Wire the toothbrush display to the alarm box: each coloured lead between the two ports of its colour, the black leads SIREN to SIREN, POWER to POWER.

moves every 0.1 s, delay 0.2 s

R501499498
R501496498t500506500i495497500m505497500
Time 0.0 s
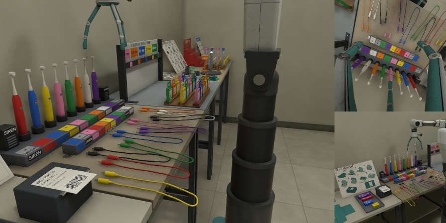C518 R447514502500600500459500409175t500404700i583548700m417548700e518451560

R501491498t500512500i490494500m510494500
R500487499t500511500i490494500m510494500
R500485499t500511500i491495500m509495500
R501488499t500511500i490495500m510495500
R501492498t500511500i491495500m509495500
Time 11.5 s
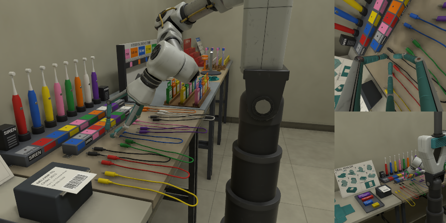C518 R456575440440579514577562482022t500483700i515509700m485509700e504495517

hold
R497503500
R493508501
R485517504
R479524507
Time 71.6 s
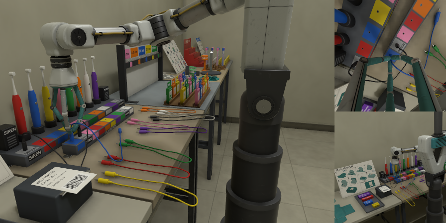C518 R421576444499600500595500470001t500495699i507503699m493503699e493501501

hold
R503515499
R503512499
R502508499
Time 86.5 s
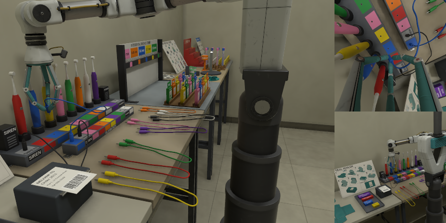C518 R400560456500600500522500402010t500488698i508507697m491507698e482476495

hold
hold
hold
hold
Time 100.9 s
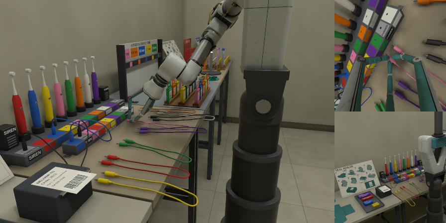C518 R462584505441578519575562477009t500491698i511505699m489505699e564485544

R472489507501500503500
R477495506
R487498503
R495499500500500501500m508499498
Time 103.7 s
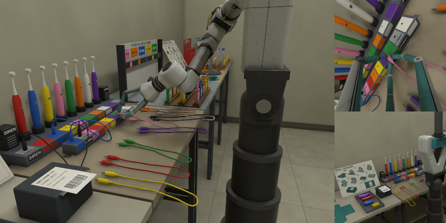C518 R452584508425562524559578481017t500484700i512507699m488507700e561491543

Rt500507498
Rt500507498i494496498m505497498
Rt500508497i492495497m507496497
Rt500509497i491494496m508495496
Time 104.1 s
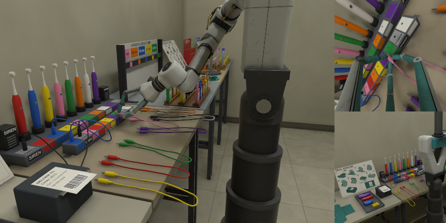C518 R452584508425562524559578481012t500486699i510506699m490506698e561491543

Rt500510497i490493495m509494496
R501500499t500511497i488492495m510494496
R501499499
R501496499
R502490499
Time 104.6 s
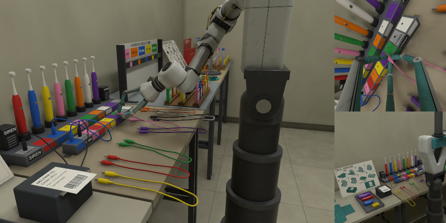C518 R452584508425562524559578481011t500486698i509506698m491505698e561491543

R503479499499500496500
R503468499498500493500t500509497m511494495
R502453498497500488500
R501443496496500485500
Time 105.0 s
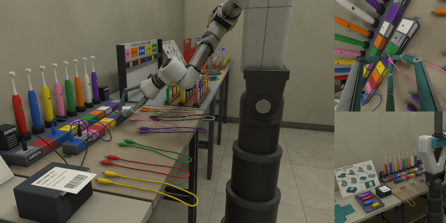C518 R452578508428565523562576480010t500488698i509506698m491506698e563487544

R497441488494500481500
R492449478493500479500
R483467465493500477500e449479498
R475484454493500477500
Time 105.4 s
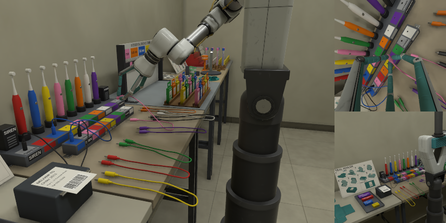C518 R452559504445582517578558475010t500488698i509506698m491506698e562477545

R469495448494500477500
R467500444493500477500
R466501443493500477500
R467501443493500478500
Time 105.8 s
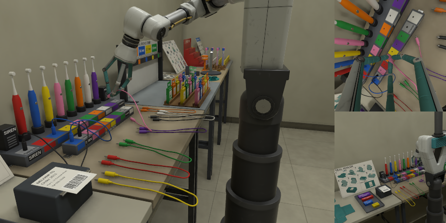C518 R444558489466593511589536472010t500488698i509506698m491506698e535473541

R468502446494500479500
R471501451494500481500e437495457
R478501462495500485500e454496465
R486500473497500490500
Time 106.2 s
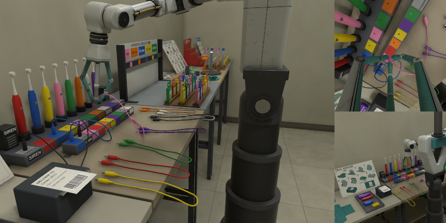C518 R434560470491600503595510470010t500488698i509506698m491505698e508471526

R494499486m511495496
hold
hold
hold
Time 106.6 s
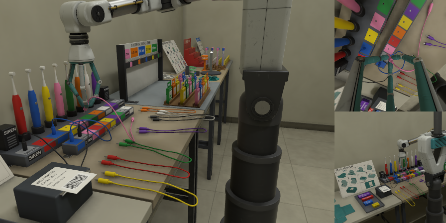C518 R430560463500600501595500470010t500488698i509506698m491506698e500470520

R501504499i487492494
R501510498
R502521498499500500500
R503529498
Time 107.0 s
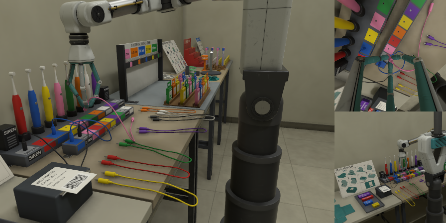C518 R430562463500600500595500470010t500488698i509506698m491506698e500471520

R504533498
R503532497
R502526497
R501520498
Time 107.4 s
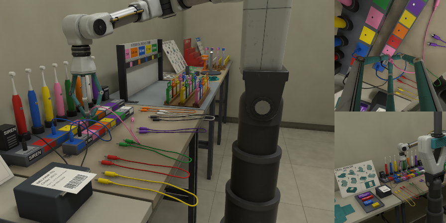C518 R431572463500600500595500470010t500488698i509506698m491506698e500477519

R501514499
R501509500
R498504500
R495502501
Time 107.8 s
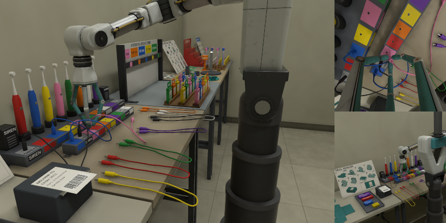C518 R431578462500600499595500470010t500489698i509506698m491507698e500480518

R492502502
R491502503
R491502503t500506499m512493496
R492503502t500508498i489492496m511492496
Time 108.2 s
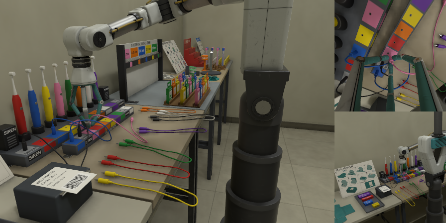C518 R429578463500600500595500470008t500489697i508506697m492507698e499480517

hold
R500504499
R503505499e499500499
R503506499
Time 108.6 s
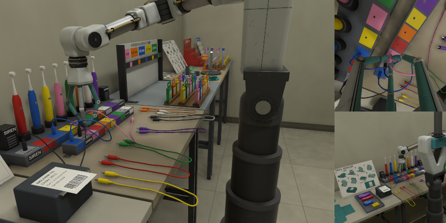C518 R427578464500600500595500470008t500489698i508505697m492506697e498480516

R503507499
R503508499
R503508499
hold
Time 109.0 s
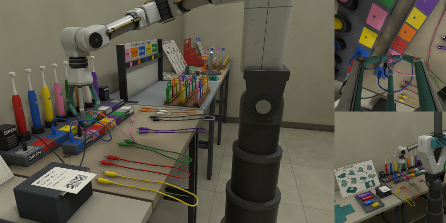C518 R427579464499600500595501470008t500489698i508505697m492506697e498480516

hold
hold
R503500499
R503494499
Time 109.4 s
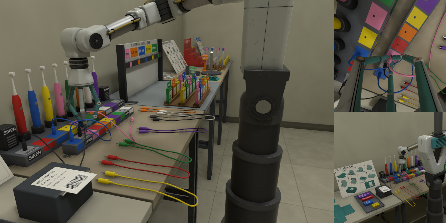C518 R427579464499600500595501470008t500489698i508505697m492506697e498480516

R504483499
R505472498
R506462497t500510496i488493495m511492495
R507461497
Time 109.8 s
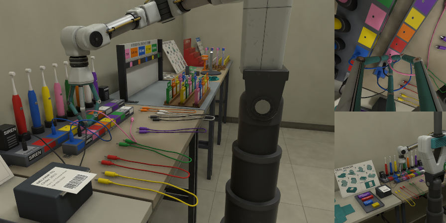C518 R428575464500600499595500470008t500489698i508505698m492506698e499478517

R506466498
R505475498
R503486498
R502493498
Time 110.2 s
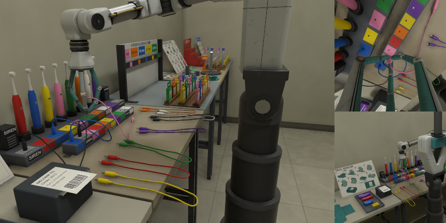C518 R430564463499600500595501470008t500489698i508505698m492506698e501473520

hold
hold
hold
R499503499
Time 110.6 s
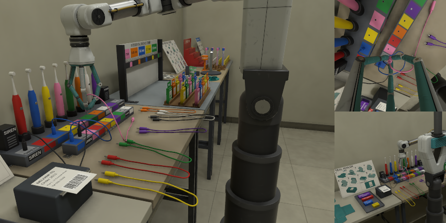C518 R430562463500600500595500470008t500489698i508505698m492506698e501472520

R498509500
R496519501e498507497
R495527502
R494530502
R494529502
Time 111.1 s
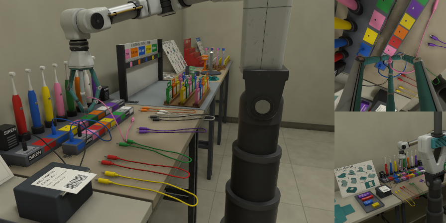C518 R429568464500600499595500470008t500489698i508505698m492506698e500474519

R496524501
R498518500
R500513499
R501509499
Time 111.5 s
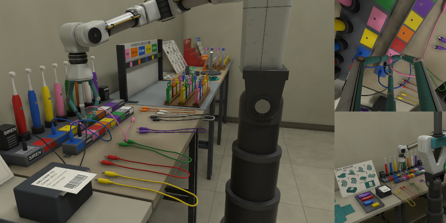C518 R427577465500600499595500470008t500489698i508505698m492506698e499479517

R502506499
R503504500
R502503500
R502503499
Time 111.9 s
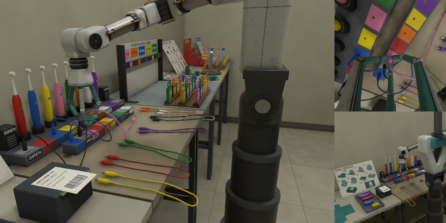C518 R427580465500600500595500470008t500489698i508505697m492506698e499480517

R502504499
R502505499
R502506499
R502507499
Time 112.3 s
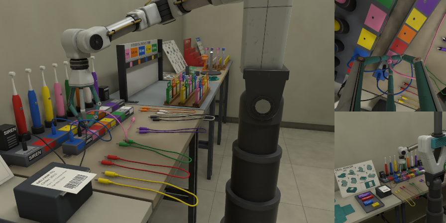C518 R427580465499600499595500470008t500489698i508505697m492506698e499481517

hold
hold
hold
R502501499t500509498i490494497m509493497
